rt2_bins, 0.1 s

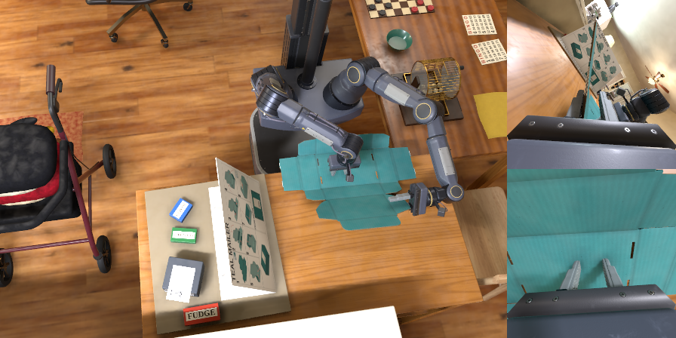R 474 20 867, 0 0 -100, 0 -100 0, 40. L 653 159 954, 4 -100 0, -60 -3 80, 27. Base. Camera 1148 -443 2575, -39 7 -92, 14 99 2

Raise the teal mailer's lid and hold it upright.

0 128 128 128 128 128 128 163 123 127 139 137 110 119 223 128 128 128
